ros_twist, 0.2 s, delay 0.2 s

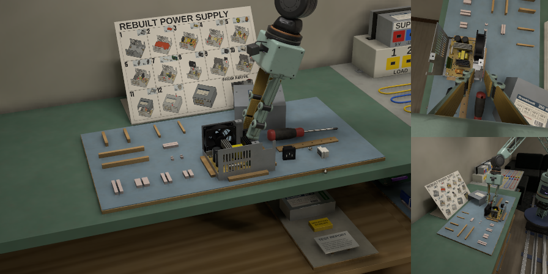R 1064 -13 72, 30 16 -94, 47 -88 -1, 32. Base. Camera 847 1460 816, 20 -86 -46, -98 -21 -3

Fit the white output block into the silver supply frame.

twist: {linear: {x: -0.015, y: -0.016, z: 0.076}, angular: {x: 0.00, y: 0.00, z: 0.00}}
gripper: {position: 0.032}
cmd_vel: {linear: {x: 0.000, y: 0.000}, angular: {z: 0.00}}
